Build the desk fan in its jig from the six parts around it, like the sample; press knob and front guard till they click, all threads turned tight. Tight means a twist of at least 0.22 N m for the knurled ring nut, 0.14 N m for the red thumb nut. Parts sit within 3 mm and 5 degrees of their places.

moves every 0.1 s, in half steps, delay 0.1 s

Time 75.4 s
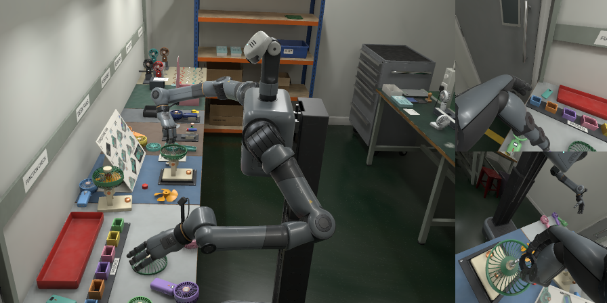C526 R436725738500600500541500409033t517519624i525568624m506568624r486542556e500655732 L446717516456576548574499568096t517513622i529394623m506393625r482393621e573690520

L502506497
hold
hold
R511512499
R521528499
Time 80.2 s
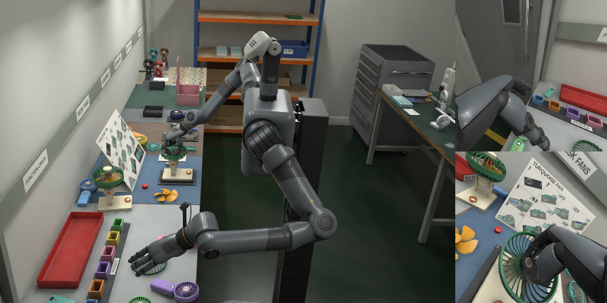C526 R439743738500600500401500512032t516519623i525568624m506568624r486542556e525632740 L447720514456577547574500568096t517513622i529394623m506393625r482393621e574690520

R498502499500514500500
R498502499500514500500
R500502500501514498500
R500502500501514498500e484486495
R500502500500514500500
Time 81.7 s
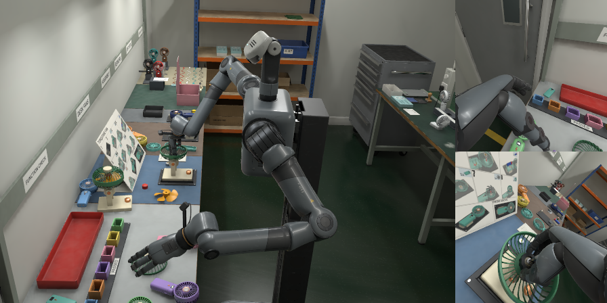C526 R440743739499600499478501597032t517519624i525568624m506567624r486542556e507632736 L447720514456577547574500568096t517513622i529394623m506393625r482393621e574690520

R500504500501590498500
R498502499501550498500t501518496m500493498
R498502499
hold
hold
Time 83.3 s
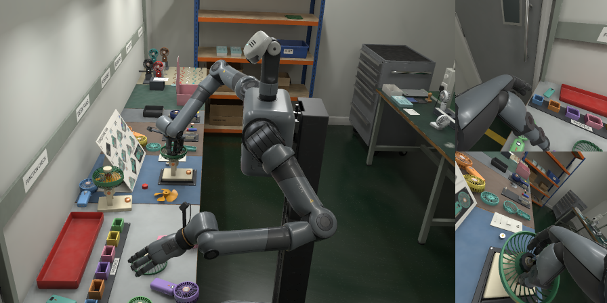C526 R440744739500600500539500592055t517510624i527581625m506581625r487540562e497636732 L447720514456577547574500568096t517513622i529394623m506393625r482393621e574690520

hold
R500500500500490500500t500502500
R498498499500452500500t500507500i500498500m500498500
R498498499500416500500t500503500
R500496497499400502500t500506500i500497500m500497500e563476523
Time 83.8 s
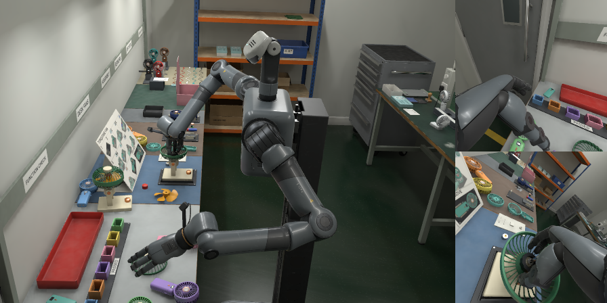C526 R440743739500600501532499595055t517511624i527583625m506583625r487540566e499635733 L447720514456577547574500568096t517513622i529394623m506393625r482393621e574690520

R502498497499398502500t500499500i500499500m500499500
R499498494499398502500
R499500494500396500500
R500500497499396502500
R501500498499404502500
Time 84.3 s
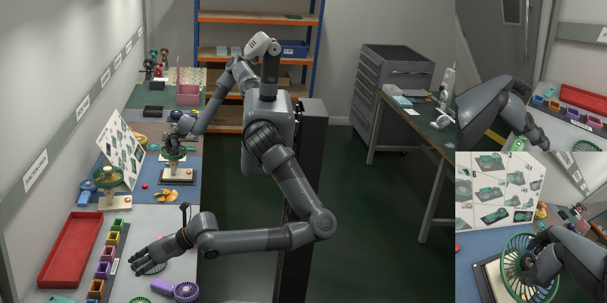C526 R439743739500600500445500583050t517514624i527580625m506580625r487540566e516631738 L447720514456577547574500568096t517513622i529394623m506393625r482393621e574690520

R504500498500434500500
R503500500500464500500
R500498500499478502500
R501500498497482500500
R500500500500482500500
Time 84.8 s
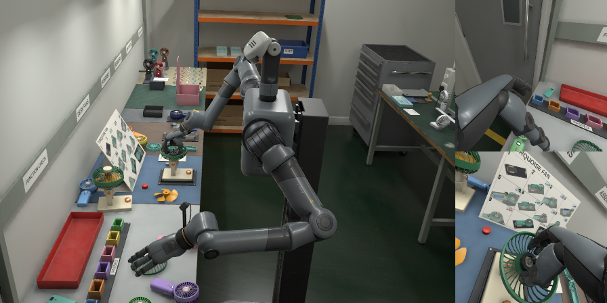C526 R440743738500600501406500535050t517514624i527580625m506580625r487540566e523629739 L447720514456577547574500568096t517513622i529394623m506393625r482393621e574690520

R500500500500482500500
R499498502499482502500
R498498499499480502500
R501500498500480500500
R501500498498482499500
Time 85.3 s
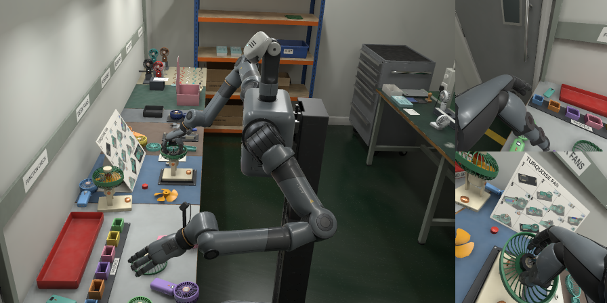C526 R439743738499600500402499519050t517514624i527580625m506580625r487540566e524631740 L447720514456577547574500568096t517513622i529394623m506393625r482393621e574690520

R500500500498482499500
R500500500500480500500
R500500500500478500500
R498498499500478500500
R498498499500478500500
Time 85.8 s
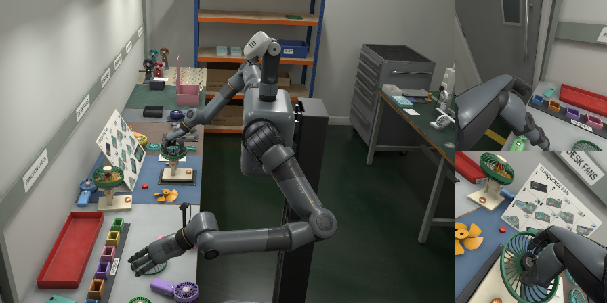C526 R440743738501600500400501498050t517514624i527580625m506580625r487540566e529637741 L447720514456577547574500568096t517513622i529394623m506393625r482393621e574690520

R498498499499478502500
R498500499499478502500
R499500502502478501500
R500498500502478501500
R500500500500468500500
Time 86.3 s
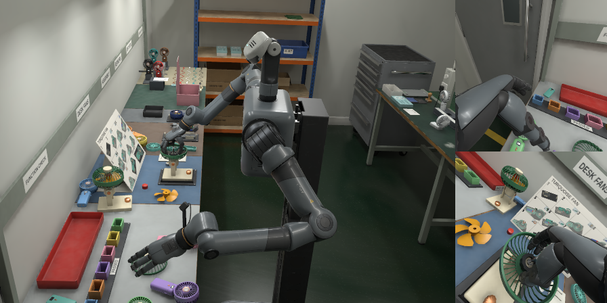C526 R440743738500600500403500477050t517514624i527580625m506580625r487540566e532642741 L447720514456577547574500568096t517513622i529394623m506393625r482393621e574690520

R500500500500438500500
R500500500500412500500
R500500500500400500500
R502500501500398500500
R502500501500398500500
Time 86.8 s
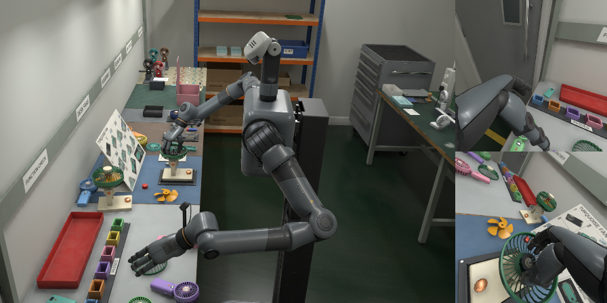C526 R440743738499600500434500425050t517514624i527580625m506580625r487540566e527652740 L447720514456577547574500568096t517513622i529394623m506393625r482393621e574690520

R500500500501398498500
R500500500501396498500
R500498500501398498500
R499498502503398500500
R499498502503410500500
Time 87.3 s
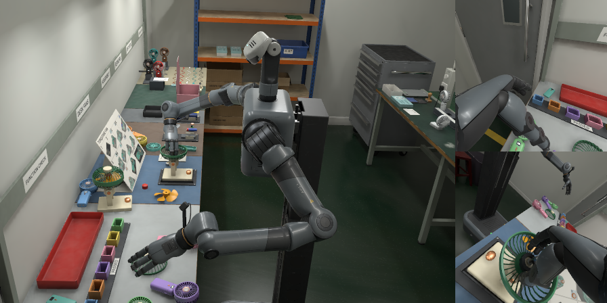C526 R441743738499600499523499403050t517514624i527580625m506580625r487540566e504663732 L447720514456577547573500568096t517513622i529394623m506393625r482393621e574690520

R499498502502448497500
hold
hold
hold
R500500500
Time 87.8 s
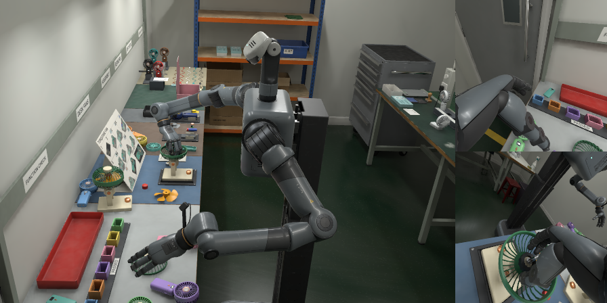C526 R440743738500600500561499420050t517514624i527580625m506580625r487540566e495663728 L447720514456577547573500568096t517513622i529394623m506393625r482393621e574690520

Rt500501500i500499500m500499500
Rt500505500i500495500m500495500
hold
R500500503i500495500m500495500
R500500503500502500500t500504500i500495500m500495500
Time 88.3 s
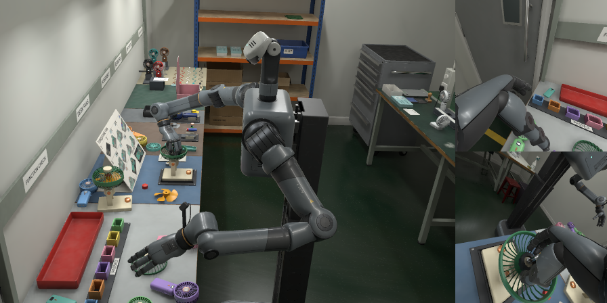C526 R440743738500600500560500420043t517517624i526577625m506577625r487540566e495663728 L447720514456577547574500568096t517513622i529394623m506393625r482393621e574690520

Rt500504500i500495500m500495500
R501500498500502500500t500504500i500495500m500495500
Rt500501500i500495500m500499500
R500500500500502500500i500499500m500499500
Rt501508498i500498499m500497498r500500499
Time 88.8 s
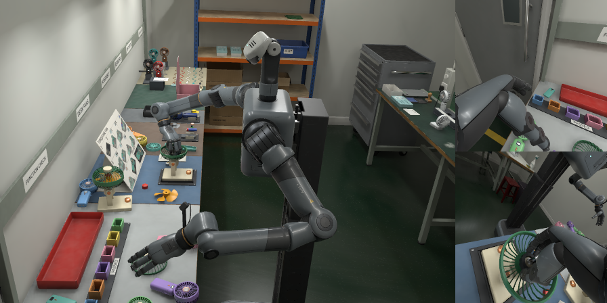C526 R440743739500600500559500420035t517520624i526571625m506572625r487540566e495663728 L447720514456577547574500568096t517513622i529394623m506393625r482393621e574690520

R500500500500504500500t501514497i500495499m500493498r500500497
R500500500500536500500t501515497i500494499
R500500497500578500500i499493498m500493498r500500497
R501500498500604503500t501514497i499492498m500492498r500500497
R500500500499610502500t501515497
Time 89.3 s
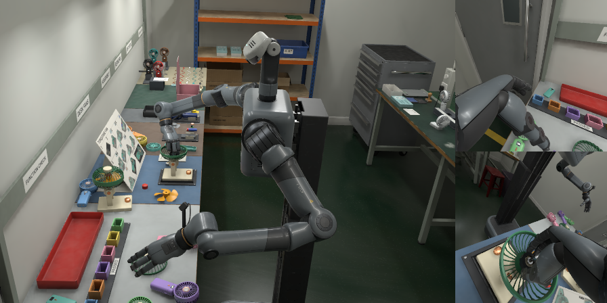C526 R440743738501600500534500406033t517522623i526571625m506571624r487540563e501663731 L447720514456577547574500568096t517513622i529394623m506393625r482393621e574690520

R498500499499612502500r500500497
R498500499500612500500t502515497r500500497
R498500499500612500500
R498500499499612502500r500501497
R498500499499606502500
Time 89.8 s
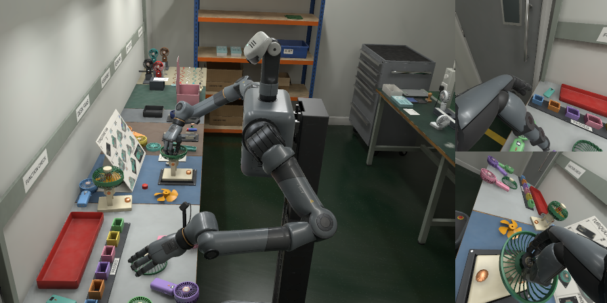C526 R440743738501600500437501423032t516522623i526570624m506571624r487541559e526654740 L447720514456577547574500568096t517513622i529394623m506393625r482393621e574690520

R498500499500598500500
R498502499500582500500t503516497r500501499
R498502499502554501500
R498500499500528500500
R498502499500518500500
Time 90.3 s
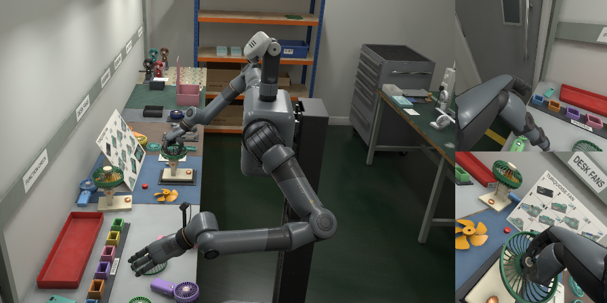C526 R440743738500600500400500492032t516521623i526570624m506571624r487542557e531639741 L447720514456577547574500568096t517513622i529394623m506393625r482393621e574690520

R499502502500516500500
R498502499500516500500
R498502499500516500500
R498502499500516500500
R498502499500518500500
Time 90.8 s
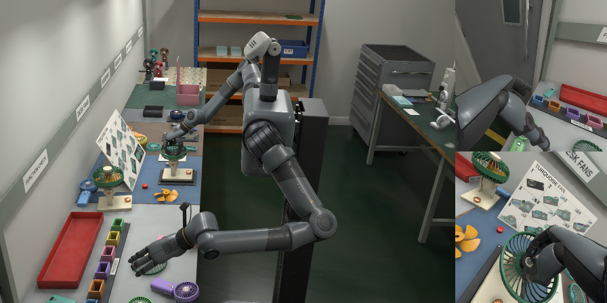C526 R440743738500600500400500506032t517521623i526570624m506571624r486542557e527633740 L447720514456577547574500568096t517513622i529394623m506393625r482393621e574690520

R497500500500518500500e475476493
R499500502501516498500
R499500502501516498500
R499502502500518500500
R497500500500534500500
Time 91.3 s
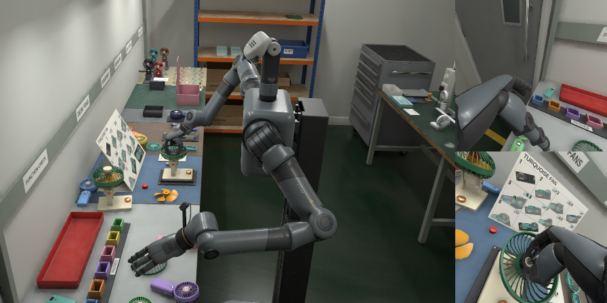C526 R440743738500600500403500524032t517521624i526570624m506570624r486542557e521628739 L447720514456577547574500568096t517513622i529394623m506393625r482393621e574690520

R496500502500562500500
R496500502500582500500e478510499
R499502502501598498500
R502504501500608497500
R500502500501610498500
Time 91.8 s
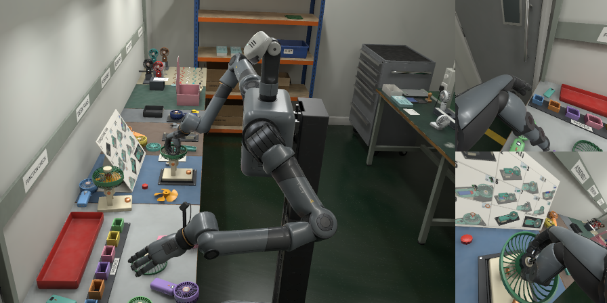C526 R440743739499600499434500575032t517521624i526570624m506570624r486542557e516629738 L447720514456577547574500568096t517513622i529394623m506393625r482393621e574690520

R500502500501612498500
R500502500501612498500
R500502500500606497500
R500502497500566497500
R500502497500524500500
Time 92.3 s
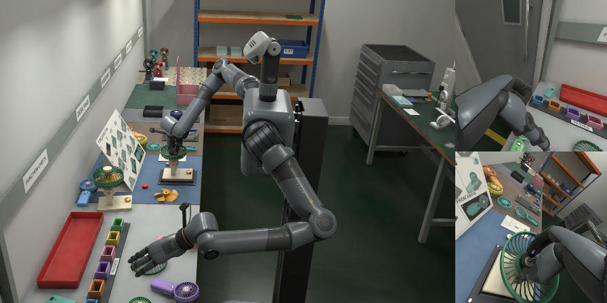C526 R440743739500600500528500596032t517521624i526570624m506570624r486542557e498635733 L447720514456577547573500568096t517513622i529394623m506393625r482393621e574690520

hold
hold
Rt501512497i500494499m500495498
Rt500504500i500498500m500498500
R499502502500498500500t500499500i500501500m500501500
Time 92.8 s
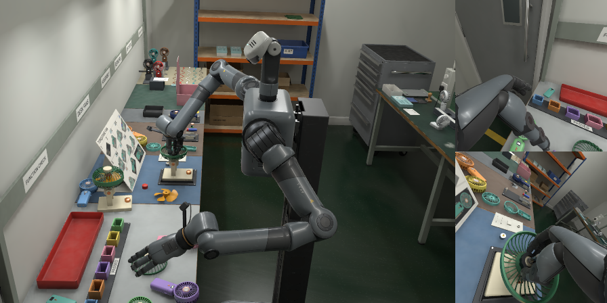C526 R440743739500600500538500592032t517522624i526570624m506571624r486542557e497636732 L447720514456577547574500568096t517513622i529394623m506393625r482393621e574690520

R500502500500490500500t500499500i500501500m500501500
R500502500500456500500t500498500i500502500m500502500
R497502500500420500500t500498500i500502500m500502500e545480520
R500500500500402500500t500495500i501506500m500506500r500499502
R501498498499398502500t500492500i501507500m500508500r500499505
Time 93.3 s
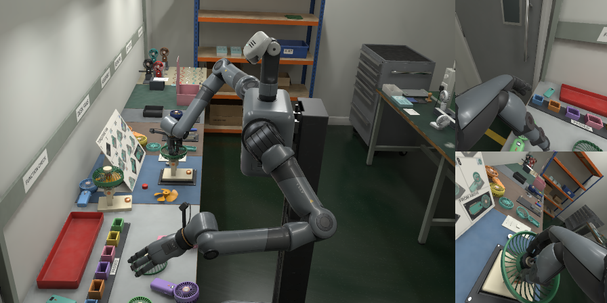C526 R439743739500600500508500600038t517518624i526573625m506573625r486542557e501634734 L447720514456577547574500568096t517513622i529394623m506393625r482393621e574690520

R501498498499398502500t500495500m500506500r500498506
R501500498499398502500i500503500r500499506
R500500497499396502500r500499505
R500498500500402503500i500501500r500500504
R503498500499432502500
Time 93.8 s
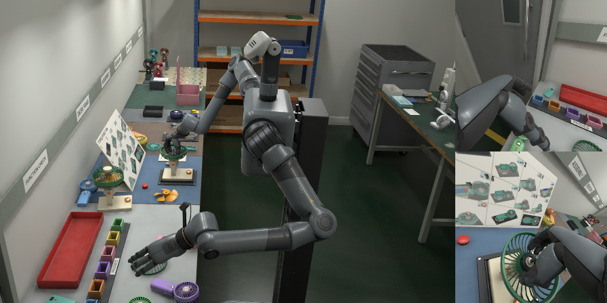C526 R439743738500600500424500565051t517513624i527580625m506580625r487540564e518630739 L447720514456577547574500568096t517513622i529394623m506393625r482393621e574690520

R504500501498464499500
R499500502500480500500
R498500499499482502500
R498498499499482502500
R502500501500484500500
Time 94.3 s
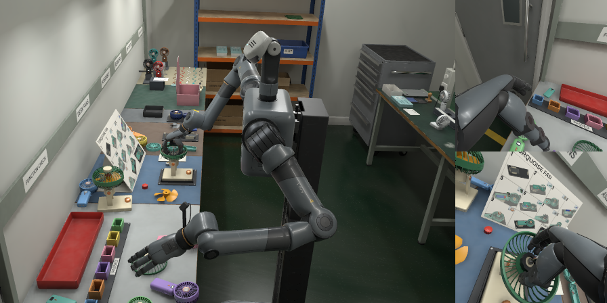C526 R440743738500600500405500531051t517512624i527580625m506580625r487540566e523629739 L447720514456577547574500568096t517513622i529394623m506393625r482393621e574690520

R499498502500484500500
R500498500499482502500
R500500500499482502500
R500502500500484500500
R498500499500484500500
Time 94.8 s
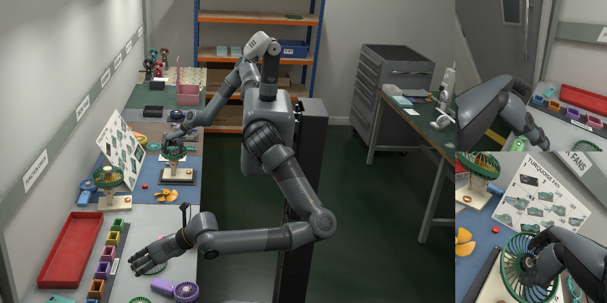C526 R440743738499600500401499517051t517513624i527580625m506580625r487540566e525631740 L447720514456577547574500568096t517513622i529394623m506393625r482393621e574690520

R501500498500482500500
R501500498500478500500
R500498500500476500500
R499498502500476500500
R497498500500476500500
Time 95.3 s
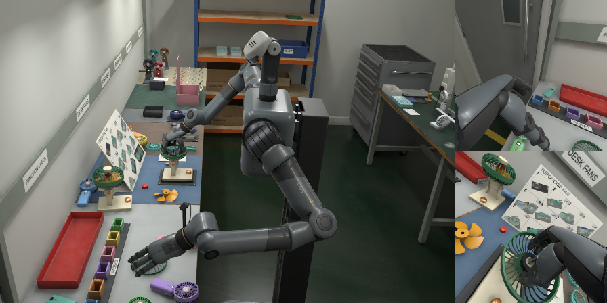C526 R440743738500600500400500497051t517513624i527580625m506580625r487540566e530638741 L447720514456577547574500568096t517513622i529394623m506393625r482393621e574690520

R498498499500476500500
R498500499499476502500
R500500500499476502500
R502500501500470500500
R500498500500444500500
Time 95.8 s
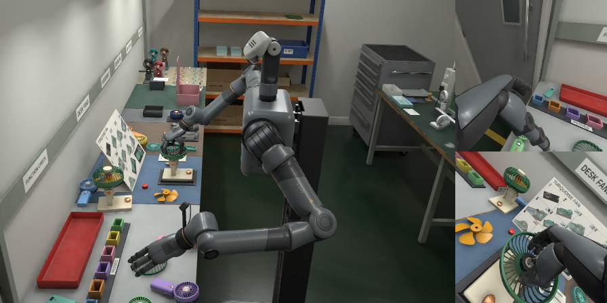C526 R440743738500600500403500474051t517513624i527580625m506580625r487540566e533643741 L447720514456577547574500568096t517513622i529394623m506393625r482393621e574690520

R500500500500416500500
R499500502500402500500
R500500500500398500500
R500500500500398500500
R500500500501398498500
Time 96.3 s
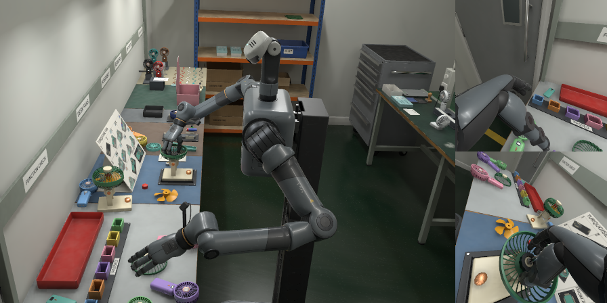C526 R440743738499600500446500416051t517513624i527580625m506580625r487540566e524656739 L447720514456577547574500568096t517513622i529394623m506393625r482393621e574690520

R500498500503398500500
R499498502503398500500
R499498502501398498500
R499498502501404498500
R499498502504440498500
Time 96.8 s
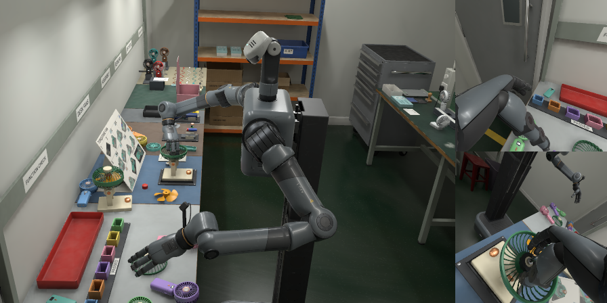C526 R441743738499600499537499407051t517513624i527580625m506580625r487540566e501663730 L447720514456577547573500568096t517513622i529394623m506393625r482393621e574690520

R499498502504478498500
R502500501501496498500
hold
hold
Rt500503500i500497500m500497500
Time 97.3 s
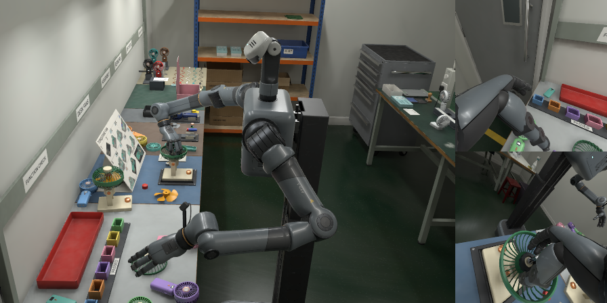C526 R441743739500600500561500421051t517513624i527580625m506580625r487540566e495663727 L447720514456577547573500568096t517513622i529394623m506393625r482393621e574690520

R498500499500502500500t500505500i500495500m500495500
Rt500505500m500495500
R502500501500502500500t500505500i500495500m500495500
Rt500504500i500495500m500495500
R500500500500502500500t500504500i500495500m500495500
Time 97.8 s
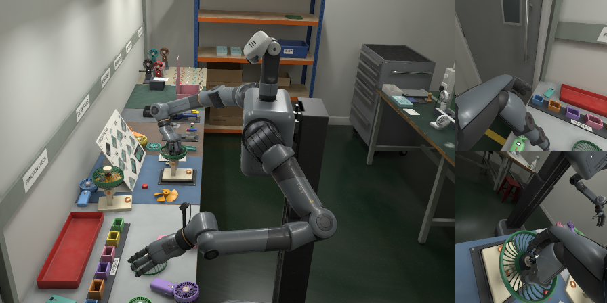C526 R440743739500600500560500420042t517517624i526576625m506576625r487540566e495663727 L447720514456577547574500568096t517513622i529394623m506393625r482393621e574690520

Rt500504500i500495500m500495500
R500500500502502501500t499500500i500495500m500499500
Rt500505499i500498500m500498499
R500500500500510500500t501512498i500496499m500495498r500500497
R498500499500548500500t501517496i500494498m500493497
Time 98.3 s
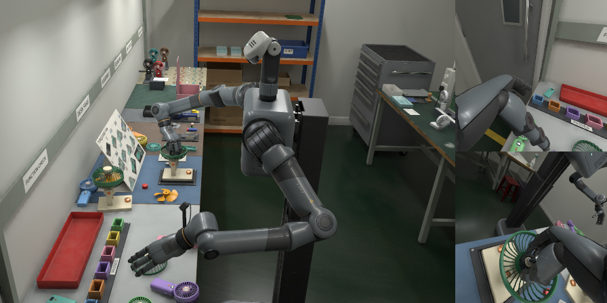C526 R441743739500600500559500419035t517519624i526570625m506571625r487540566e496663728 L447720514456577547574500568096t517513622i529394623m506393625r482393621e574690520

R498500499500588500500r500500497
R501500498499608502500t501516496i499491498m500492498r500500497
R501500498499612502500r500500497
R498498499497612500500t502516497
R498500499497612500500r500500497
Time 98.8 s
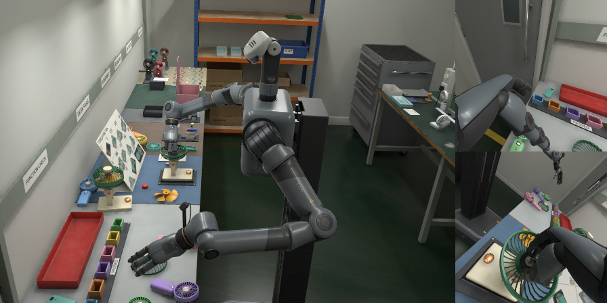C526 R440743738500600501487501401032t516522623i526570624m506571624r487540562e513661736 L447720514456577547574500568096t517513622i529394623m506393625r482393621e574690520

R498500499500612500500
R498500499500610500500
R498500499500604500500r500501498
R498500499500596500500
R498502499502574501500
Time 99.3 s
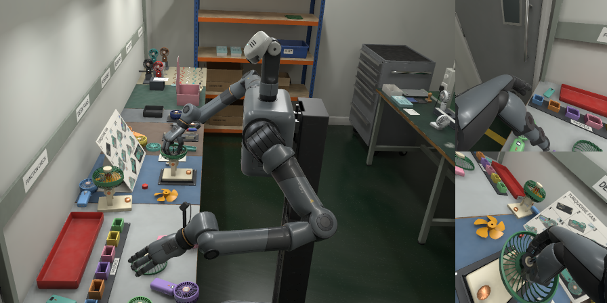C526 R440743738501600500409501459032t516521624i526570624m506570624r487541559e532647741 L447720514456577547574500568096t517513622i529394623m506393625r482393621e574690520

R498500499502542501500r500501499
R498500499500522500500
R500500500500516500500
R500500500500516500500
R498502499500516500500
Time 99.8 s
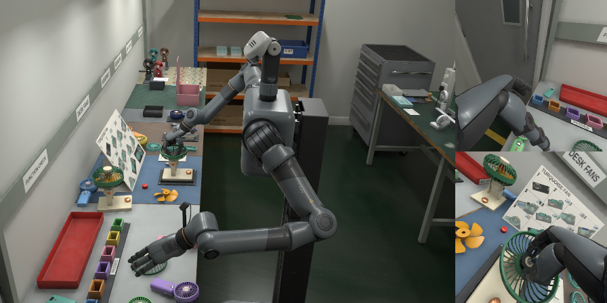C526 R440743738500600500400500497032t516521624i526570624m506570624r487542557e530637741 L447720514456577547574500568096t517513622i529394623m506393625r482393621e574690520

R498500499500516500500
R498502499500516500500
R498502499500516500500t504517497r500501499
R500500500500516500500
R500500500500516500500
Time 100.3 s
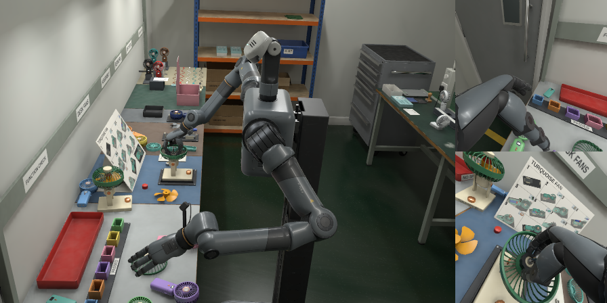C526 R440743738499600500401499514032t516521624i526570624m506570624r486542557e523631740 L447720514456577547574500568096t517513622i529394623m506393625r482393621e574690520

R500500500501516498500
R500500500501516498500
R498500499500524500500
R497500500500548500500
R497500500500572500500e475504496
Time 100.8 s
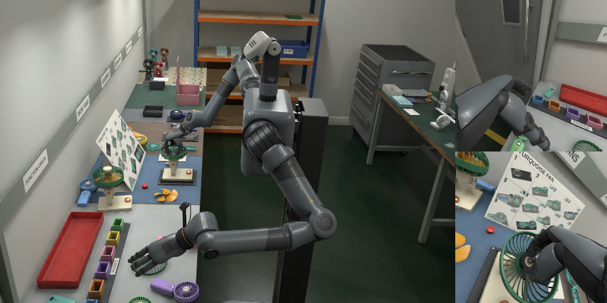C526 R440743738500600500405500531032t517521624i526570624m506570624r486543556e520627738 L447720514456577547574500568096t517513622i529394623m506393625r482393621e574690520

R499502502501590498500e476518499
R502502501501602498500e462528496
R500502500501610498500
R499502502500612497500
R499502502500612497500
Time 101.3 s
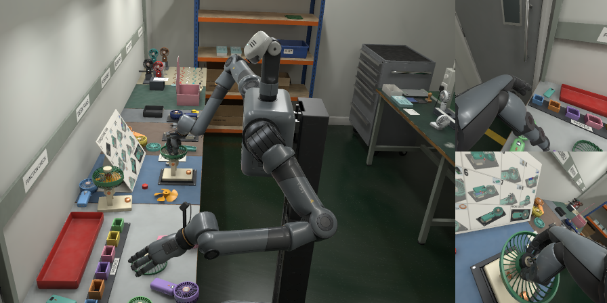C526 R440743739499600500459500591032t518521624i526570624m506569624r486543556e511631737 L447720514456577547573500568096t517513622i529394623m506393625r482393621e574690520

R498502499501612498500
R500502497501588498500
R500502497500544500500
R498502499500512500500
hold
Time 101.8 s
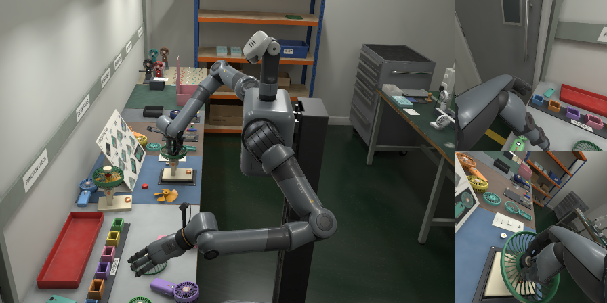C526 R440743739500600500538500592032t518521624i526570624m506570624r486543556e497636732 L447720514456577547573500568096t517513622i529394623m506393625r482393621e574690520

hold
Rt500509498i500496499m500496499
R498500499500498500500t499500500i500499500m500499500
Rt500499500i500501500m500501500
R500502500500492500500t500498500i500501500m500501500
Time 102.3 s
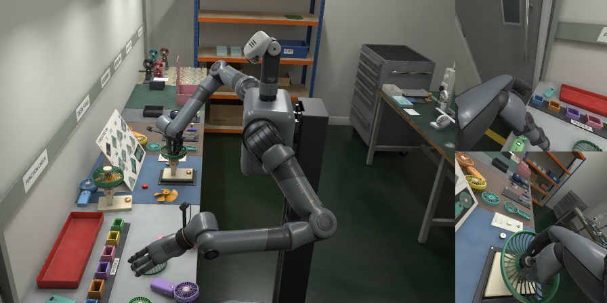C526 R440743739500600500538500592033t518521624i526571625m506570625r486543556e497636732 L447720514456577547574500568096t517513622i529394623m506393625r482393621e574690520

R500502500500456500500t500498500i500502500m500502500e523484510
R498500499500418500500t500497500i500503500m500503500
R500498497500402500500t500492500i501508500m500509500r500498504
R501500498499400502500t500494500r500497506
R503502500499398502500t499496500r500498507
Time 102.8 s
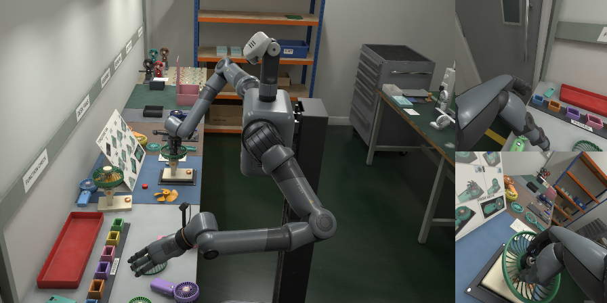C526 R439743739501600500489500599042t518516624i526575625m506575625r486543557e505633735 L447720514456577547574500568096t517513622i529394623m506393625r482393621e574690520

R501500498499396502500r500499506e565480514
R500498500499398502500r500500505
R500498500499404502500
R504502501500432500500
R504502501500464500500r500500501
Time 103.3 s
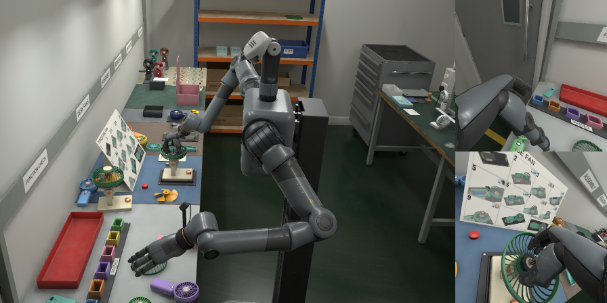C526 R439743738500600500414500551052t517512624i527580625m506581625r487540566e520629739 L447720514456577547574500568096t517513622i529394623m506393625r482393621e574690520

R500498503499480502500
R499498502499482502500
R500500500499482502500
R500500500500482500500
R500500500500482500500
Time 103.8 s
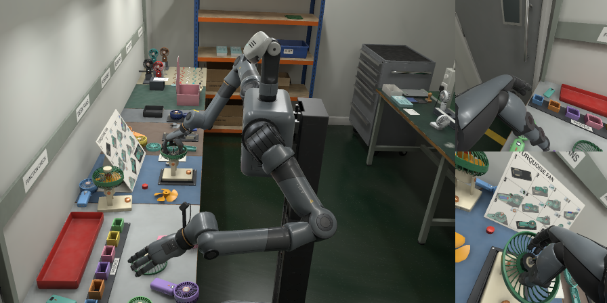C526 R440743738500600500404500527052t517512624i527580625m506581625r487540567e523630739 L447720514456577547574500568096t517513622i529394623m506393625r482393621e574690520

R498498499500482500500
R500500500500484500500
R498500499500484500500
R500500500498482499500
R501500498498480499500
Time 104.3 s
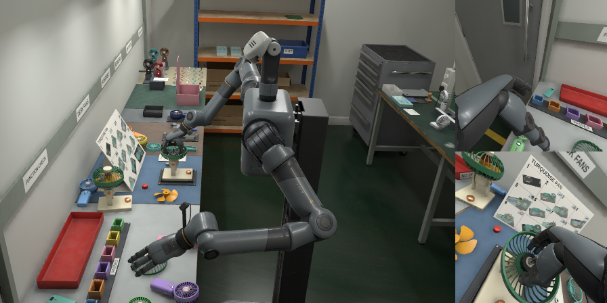C526 R440744738500600501401500513052t517512624i527580625m506581625r487540567e525632740 L447720514456577547574500568096t517513622i529394623m506393625r482393621e574690520

R502500501500478500500
R499498502499476502500
R498498499499476502500
R498498499499476502500
R497498500502474501500
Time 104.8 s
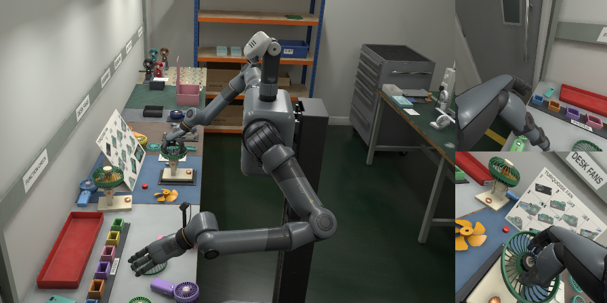C526 R440744738501600500400501490052t517512624i527580625m506581625r487540567e531639741 L447720514456577547574500568096t517513622i529394623m506393625r482393621e574690520

R500500500502474501500
R500500500499476502500
R500500500500460500500
R500498500500428500500
R500498500500406500500
